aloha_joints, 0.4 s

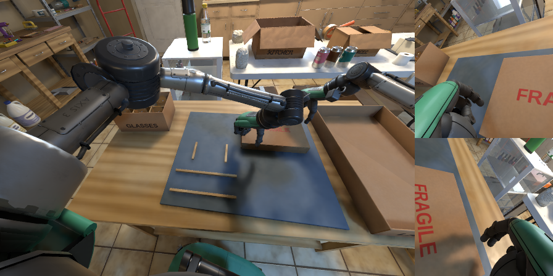R joints 89 22 -83 40 108 -57 -47, 698 -130 62, -1 0 -100, 55 84 0, 71, tips 15 4 124, 23 90 125, 7 90 125, -10 40 66, -21 39 60. L joints 103 11 -109 87 68 -97 134, 533 34 60, 0 -1 -100, -55 -84 1, 49, tips 15 -3 125, 15 -90 126, 6 -43 74, -10 -40 66, -21 -39 59. Torso joints 209. Base. Head 20 40. Camera 151 29 474, 60 26 -75, 34 -94 -6
[1.806, 0.193, -1.901, 1.512, 1.189, -1.695, 2.331, 0.51, 0.015, -0.003, 0.125, 0.015, -0.090, 0.126, 0.006, -0.043, 0.074, -0.010, -0.040, 0.066, -0.021, -0.039, 0.059, 1.551, 0.377, -1.454, 0.702, 1.888, -0.991, -0.828, 0.74, 0.015, 0.004, 0.124, 0.023, 0.090, 0.125, 0.007, 0.090, 0.125, -0.010, 0.040, 0.066, -0.021, 0.039, 0.060, 0.209, 0.000, 0.000, 0.000, 0.348, 0.698]

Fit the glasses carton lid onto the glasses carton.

[1.796, 0.187, -1.926, 1.510, 1.177, -1.673, 2.340, 0.50, 0.015, -0.004, 0.125, 0.015, -0.090, 0.126, 0.006, -0.044, 0.074, -0.010, -0.040, 0.066, -0.021, -0.039, 0.059, 1.527, 0.371, -1.445, 0.689, 1.886, -0.978, -0.852, 0.75, 0.015, 0.003, 0.124, 0.023, 0.090, 0.125, 0.007, 0.091, 0.125, -0.010, 0.040, 0.067, -0.021, 0.039, 0.060, 0.208, 0.000, 0.000, 0.000, 0.347, 0.698]
